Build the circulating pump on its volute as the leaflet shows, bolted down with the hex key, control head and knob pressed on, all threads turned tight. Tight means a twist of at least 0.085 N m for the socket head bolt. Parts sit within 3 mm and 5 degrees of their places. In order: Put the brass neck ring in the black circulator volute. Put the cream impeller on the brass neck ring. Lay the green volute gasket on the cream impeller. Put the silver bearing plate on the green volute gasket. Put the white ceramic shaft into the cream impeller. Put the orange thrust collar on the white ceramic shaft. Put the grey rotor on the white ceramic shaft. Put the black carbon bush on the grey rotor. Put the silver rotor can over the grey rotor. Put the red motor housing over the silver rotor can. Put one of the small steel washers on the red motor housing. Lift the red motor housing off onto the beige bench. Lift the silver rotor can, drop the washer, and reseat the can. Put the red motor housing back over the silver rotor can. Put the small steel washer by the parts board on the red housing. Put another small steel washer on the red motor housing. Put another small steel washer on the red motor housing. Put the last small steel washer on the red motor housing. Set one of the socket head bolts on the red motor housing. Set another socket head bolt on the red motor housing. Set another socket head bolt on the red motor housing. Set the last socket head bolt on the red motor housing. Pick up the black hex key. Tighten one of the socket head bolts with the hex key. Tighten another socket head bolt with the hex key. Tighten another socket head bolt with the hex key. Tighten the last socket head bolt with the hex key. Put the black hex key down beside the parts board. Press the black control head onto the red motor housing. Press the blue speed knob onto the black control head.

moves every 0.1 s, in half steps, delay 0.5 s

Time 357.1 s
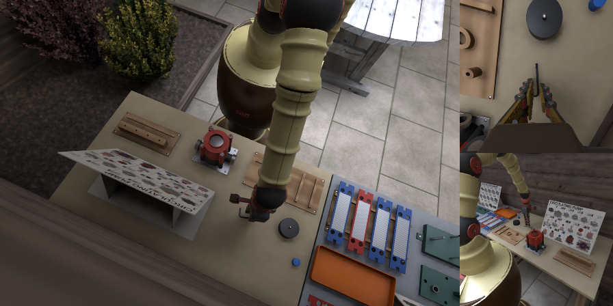C565 R541725297500600500488500401013e545574364

R499508503
hold
hold
R499508503500500500487
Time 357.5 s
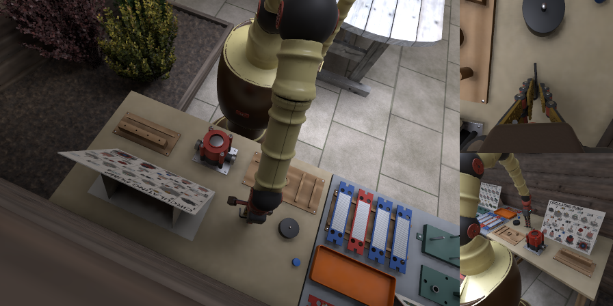C565 R540731297500600500488500401013e545578361

hold
hold
hold
hold
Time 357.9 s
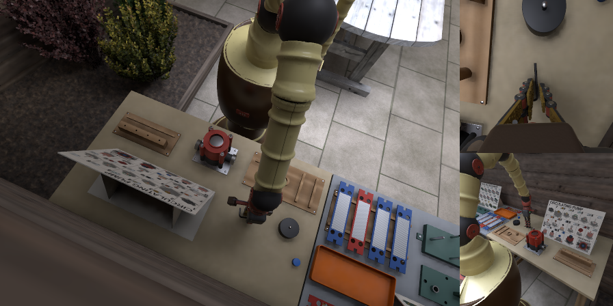C565 R540732297500600500488500401013e545579361

hold
hold
hold
hold
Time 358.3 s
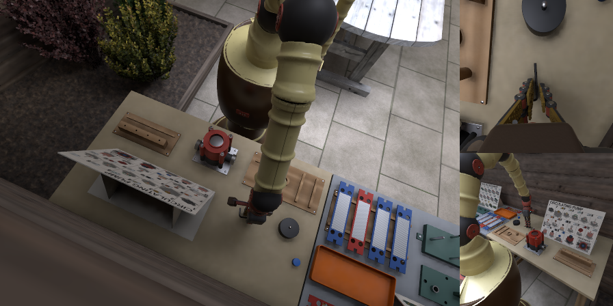C565 R540732297500600500488500401013e545579360

hold
hold
hold
hold
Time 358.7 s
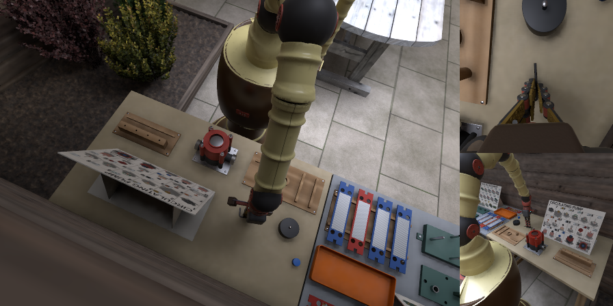C565 R540732297500600500488500401005e545579360

hold
R499504503
R499502503
R499498503
R499496503
R499490503
R499484503
R499478503
R499478503
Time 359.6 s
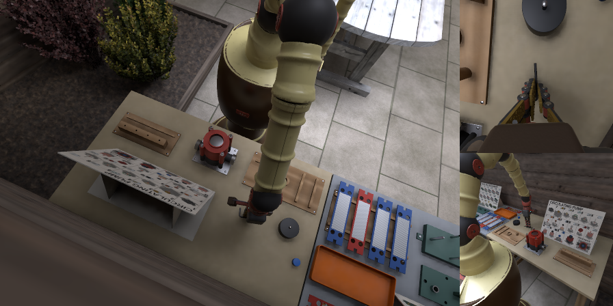C565 R540732297500600500488500401005e545579360

R499484503
hold
hold
hold
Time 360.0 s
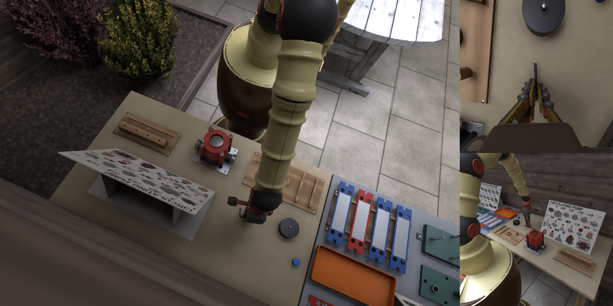C565 R540731297500600500488500401005e545578361

hold
R503496505500508500500
R507496510500520500500
R513494516501536502500
R517492520503552501500
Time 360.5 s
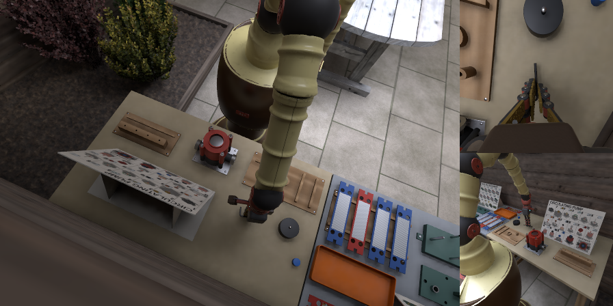C565 R540729297500600500488500401005e545576362

R523492522504564503500
R526494524505570502500
R527494526505572502500
R525494525503574501500
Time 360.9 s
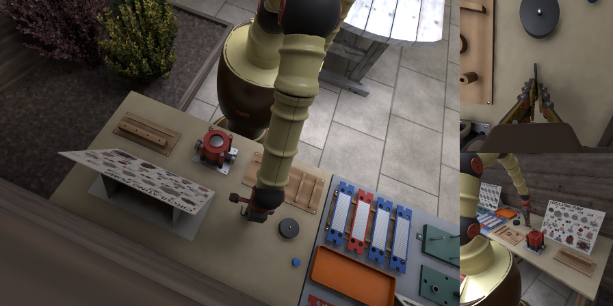C565 R541728297500600500478500402005e545576363

R525496525504574503500
R526498527505574502500
R526500524505574502500
R526500524503572501500
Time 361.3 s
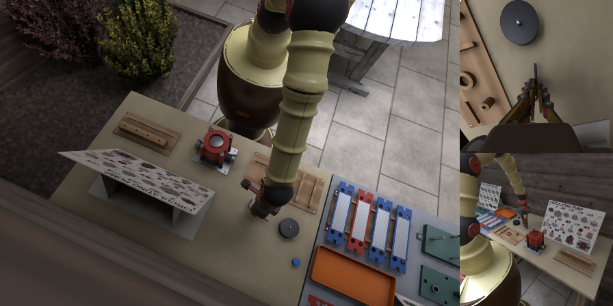C565 R546728302499600503437502422005e548574364

R524500524503566501500
R520500521503558501500
R514500518503546501500
R510502511503532501500
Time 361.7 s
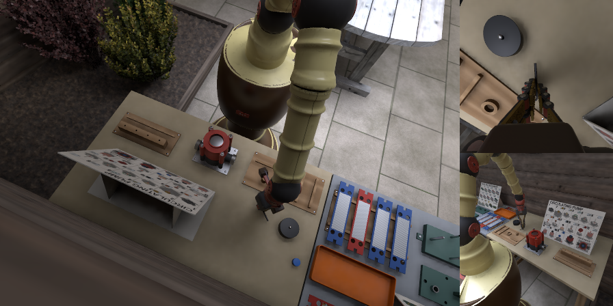C565 R552728307499600507406502466005e551573365

R506506506502518499500
R502510504500508500510
R500506504498502501508
R499500503
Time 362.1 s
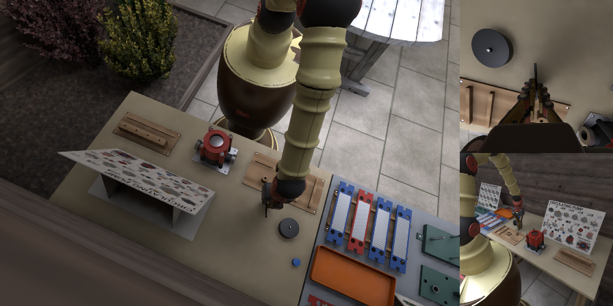C565 R556728311501600509401500511005e553573366

R499496503
hold
hold
hold
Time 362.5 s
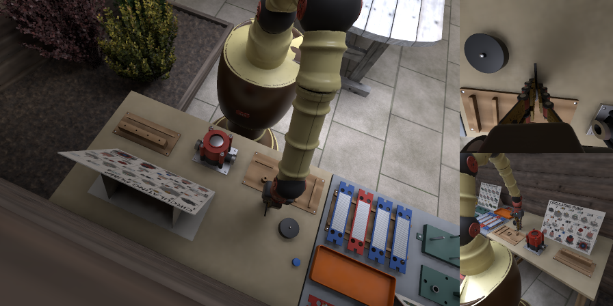C565 R558731312502600509403500523005e554574365

hold
hold
hold
hold
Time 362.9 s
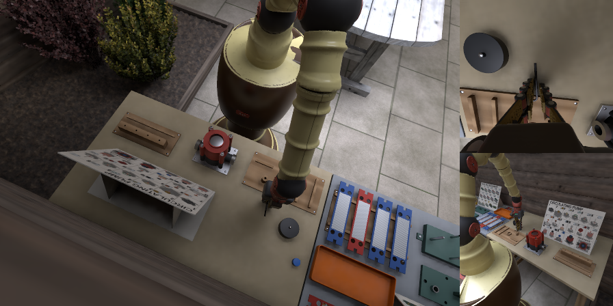C565 R558731312502600509403500522014e554574365

hold
hold
R498496501
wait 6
R498500501
R499504498499500498486
hold
hold
hold
hold
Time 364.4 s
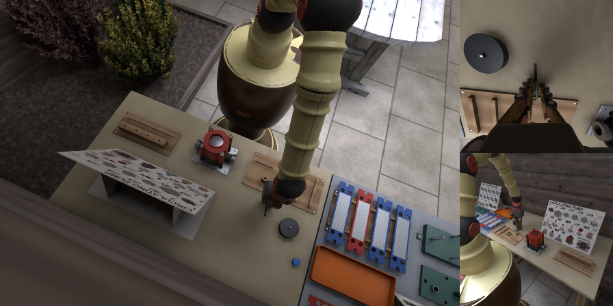C565 R557730312502600509402500522014e554574365

hold
hold
hold
hold
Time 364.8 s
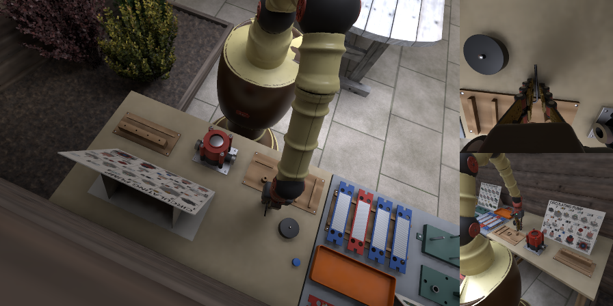C565 R558731311502600509402501522014e554575364

hold
hold
hold
hold
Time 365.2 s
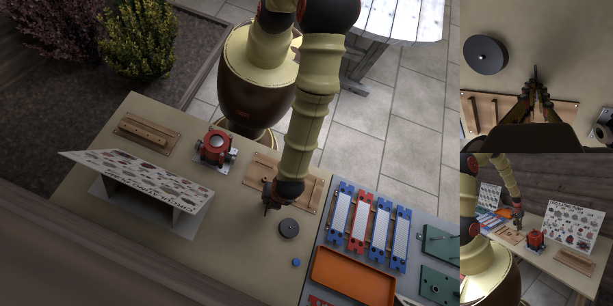C565 R557731311502600509402500522005e554575364

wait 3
R499482503
R500466504503498501500
R498458510512486505500
R500464518524470512500
R500468522535456520500
R502470529544446527500
R501470531545440530500
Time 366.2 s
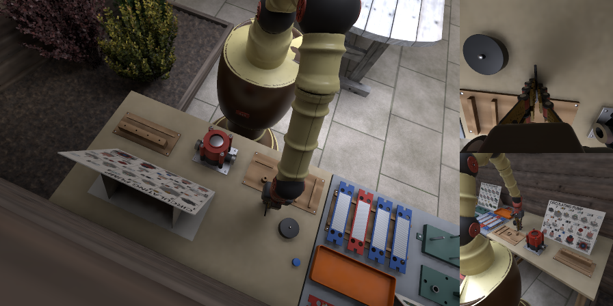C565 R557731311502600509402500522004e554574365

R499472532545438533500
R499474532544438536500
R499474532540438538500
R499476532538436541500
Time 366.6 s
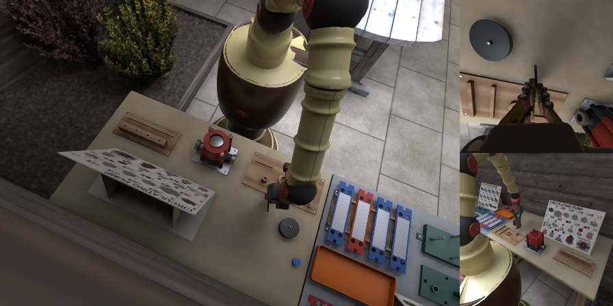C565 R558723314492597523400491503004e558573364

R500474530535436540500
R502476529531434542500
R502478529529434541500
R502480529525432543500
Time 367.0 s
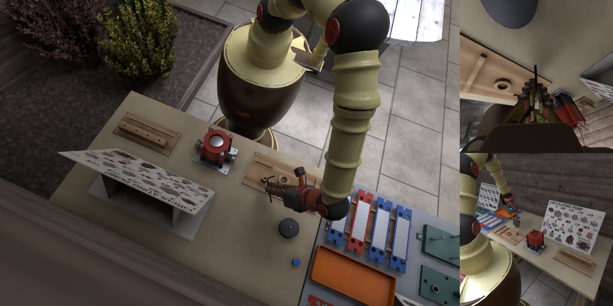C565 R558718320458581541413477456004e571581359

R501480527521432543500
R503482528518430543500
R503482528516430539500
R505484527512428536500
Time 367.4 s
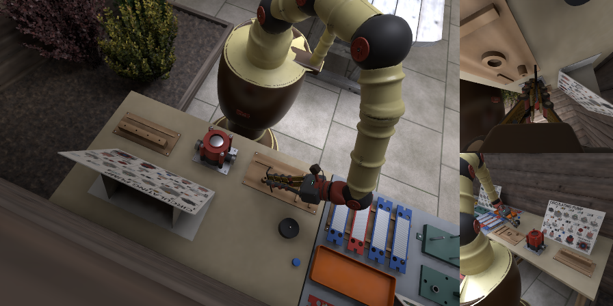C565 R558713325422555530450473418004e588588360

R504488525509430534500
R505494522506436528500
R506498520505446522500
R503502514503464514500
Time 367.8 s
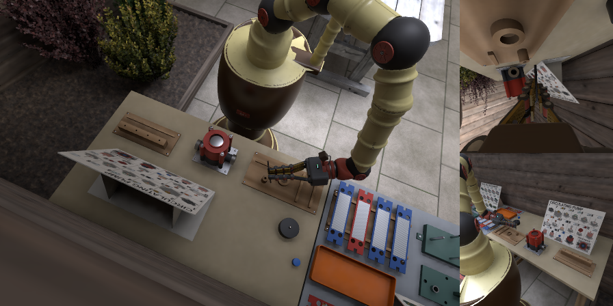C565 R558710330404526493502480402004e603593368

R501506511500478509500
R498504505500490504500
hold
hold
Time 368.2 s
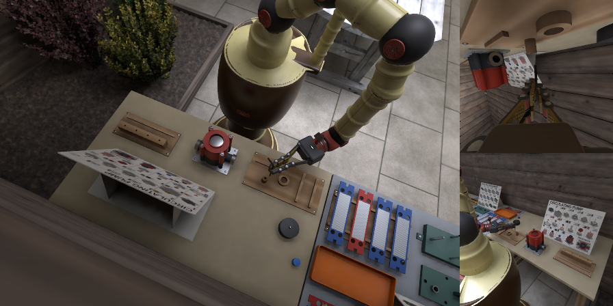C565 R559707335415506448552494415004e613599377

hold
hold
hold
hold
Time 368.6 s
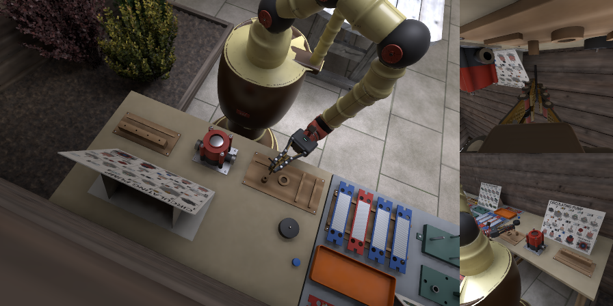C565 R560709337426500432568500426004e615604379

R499498503
R498500501
R496504502
R496506500
R496506500
R496506500
R494506501
R494506501
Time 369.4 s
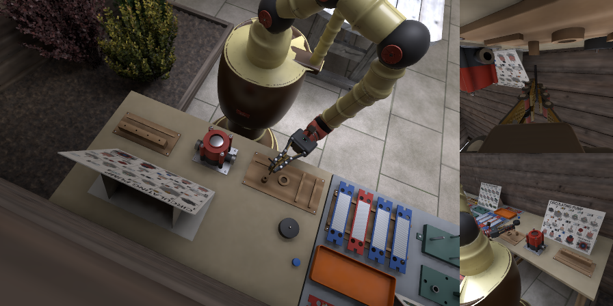C565 R560709337426501433567500426004e615604379

R493506499
R493506499
R494506497
R494504497
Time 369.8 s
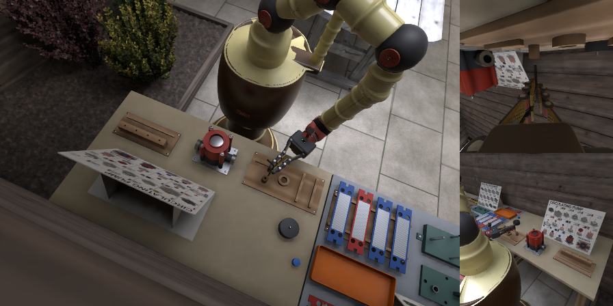C565 R559711336426501433567500426004e615606378

R494504497
R496504500
R496506502
R499508503
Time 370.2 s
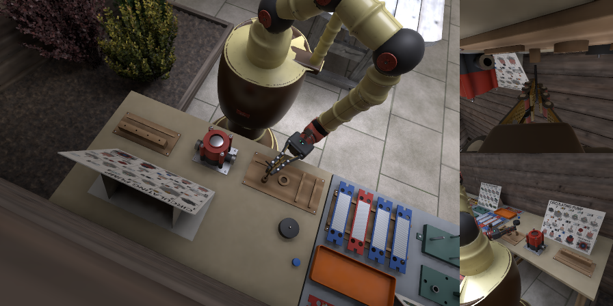C565 R558713336426501433567500426004e614608377

R499508503
R501508502
R499508503
R499508503
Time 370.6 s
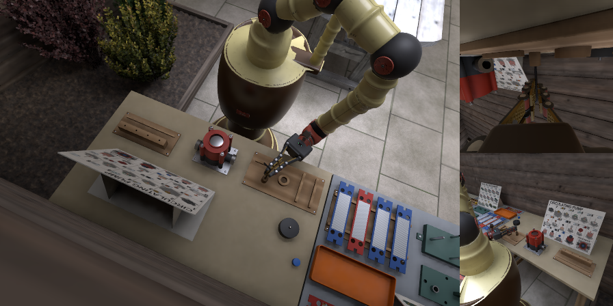C565 R557715335426501433567500426004e613610375

R499506503
R499506503
R499506503
R499506503
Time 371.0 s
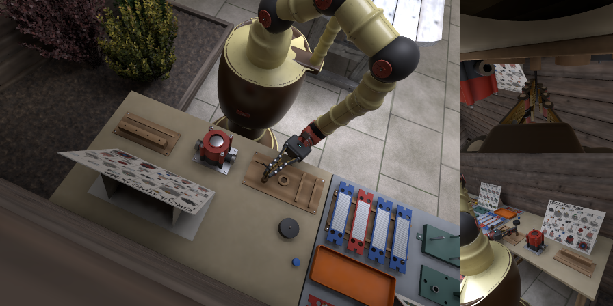C565 R557717335426501433567500426004e614612375

hold
R499500503
hold
hold
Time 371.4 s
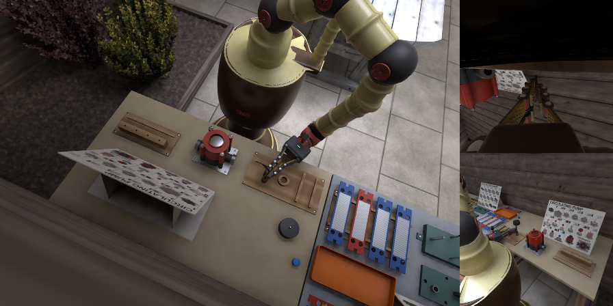C565 R557719335426501433567500426004e614614374

hold
R499496503500500500512
hold
hold
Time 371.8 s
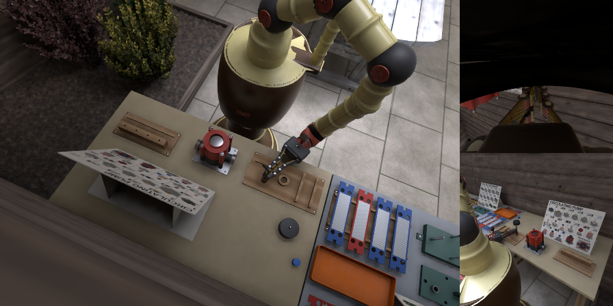C565 R557720335426501433567500426004e614616374

hold
hold
hold
hold
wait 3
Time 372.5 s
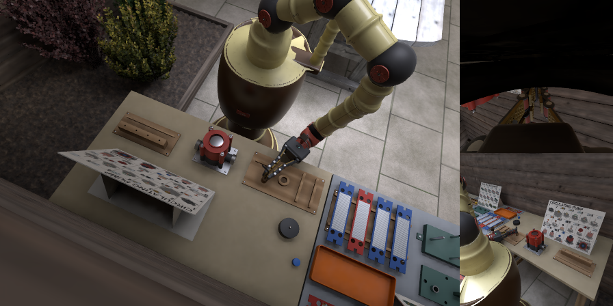C565 R557720335426501433567500426010e615616374

R511496512
R520496521
R521484523
R513470516
R504440507
R499418503
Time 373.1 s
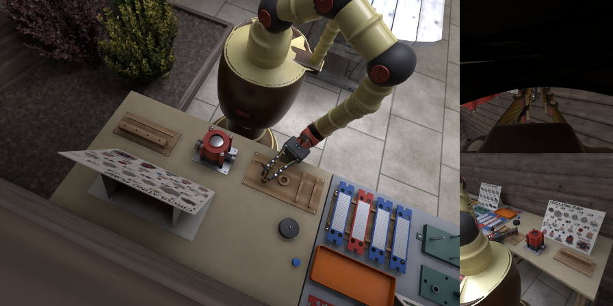C565 R557720335426501433567500426018e615616374

R498418501496504497500
R497434504494508494500
R496454502486522482500
R494466501476536472503
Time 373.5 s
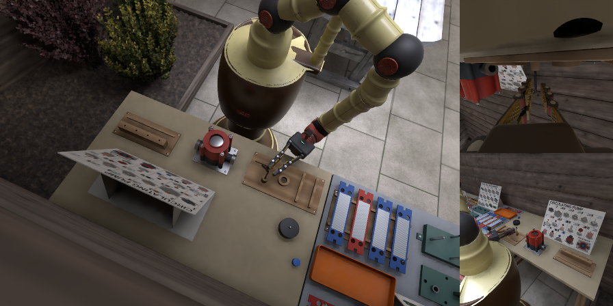C565 R561717339426501432568500426018e618613379

R491474500467548463503
R489480501461554457503
R490482503457556457503
R491484505454558461500
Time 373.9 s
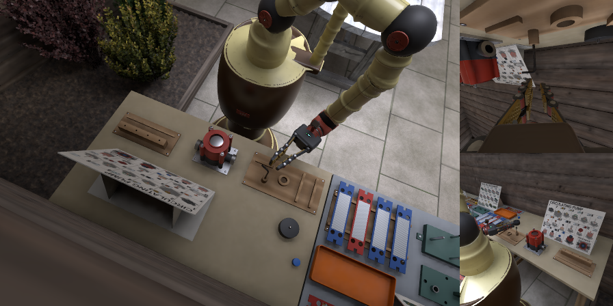C565 R561702339424502435565495424018e615597382

R492486502454558463500
R492488502453558466500
R492490502452560469500
R493492504451560472500
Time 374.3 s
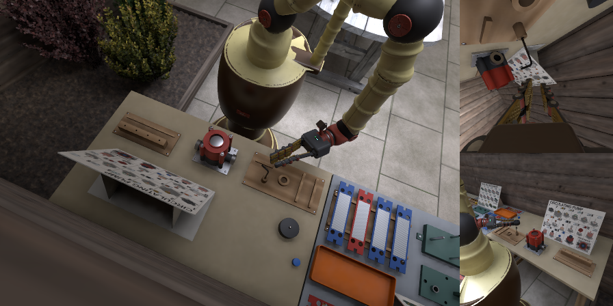C565 R559697338408513463530462413020e609587382

R494492501450560474500
R492494502449562477500
R492496502450564479500
R494496501451564480500
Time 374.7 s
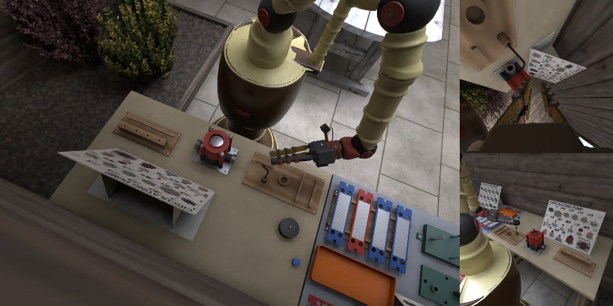C565 R558695339405530495482432428021e600579378

R496498500452564482500
R496498500451564485500
R496498500452566487500
R495500503455568488500
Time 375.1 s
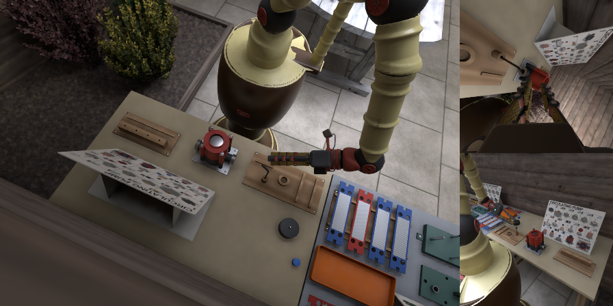C565 R557695338416550521446420473021e589573376

R496502500457568487500
R496502500458568488500
R495502498459570490500
R496504500460572492500
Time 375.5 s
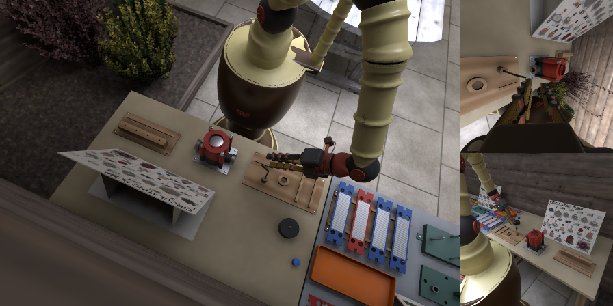C565 R556695338436569535437427529021e578567377

R496506497461572491500
R496508497463572490500
R495508498463572490500
R495508498463572490500
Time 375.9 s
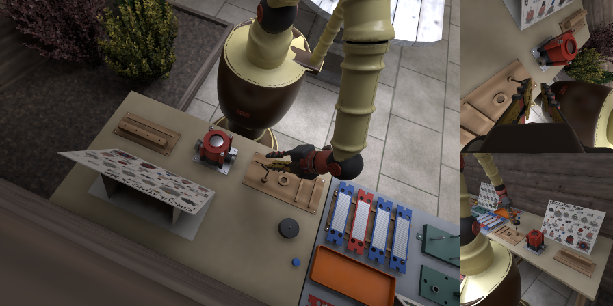C565 R555696337461584536459448575021e567560381

R495510498465572489500
R495512498468572490500
R495512498472564490500
R496510497477552492500
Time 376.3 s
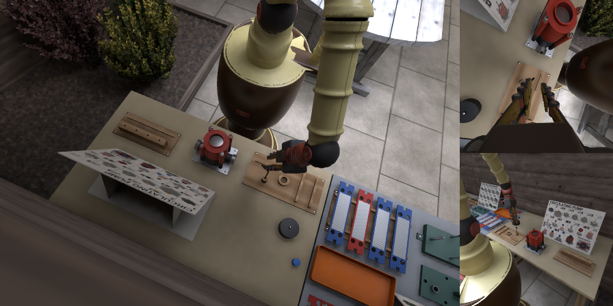C565 R554698336483595526504474596021e559555388

R497506499483536493500
R498502501491522496500
R498498501495510498500
hold
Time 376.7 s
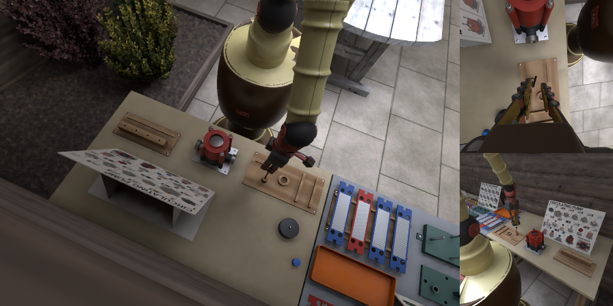C565 R553701336499600507552495585021e553551397

hold
hold
hold
hold
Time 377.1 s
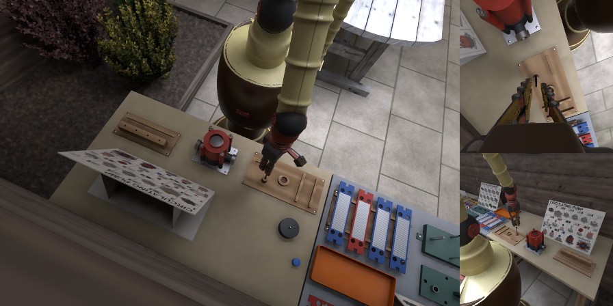C565 R553703335504600497570500571021e551551402

hold
R501508502502504499500
R502520499504508500500
R502530499504506500500
R501532497
R499530503
R500520504
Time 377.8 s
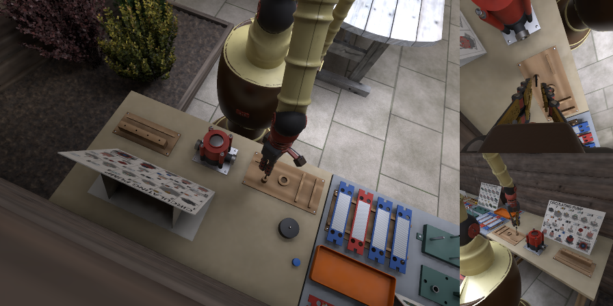C565 R553703335503600496571500571021e551550402

R500508504
hold
hold
R498496501500500500479
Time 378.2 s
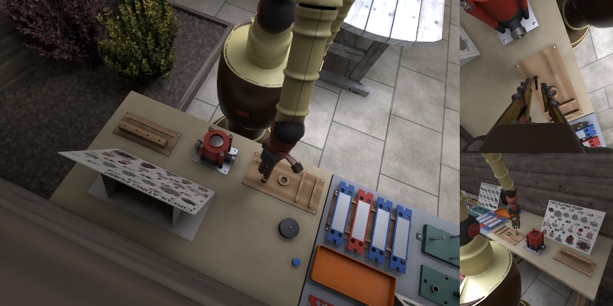C565 R554710334503600499573498568021e551554396

hold
hold
hold
hold
hold
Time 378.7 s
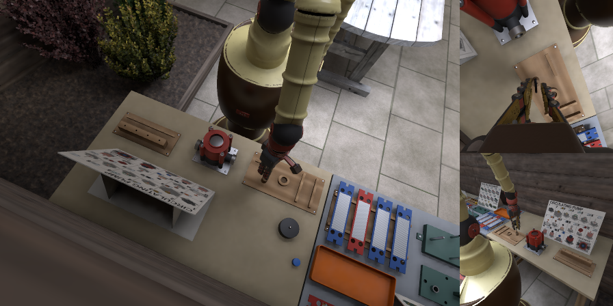C565 R554712334503600498573499568021e551556394

hold
hold
hold
hold
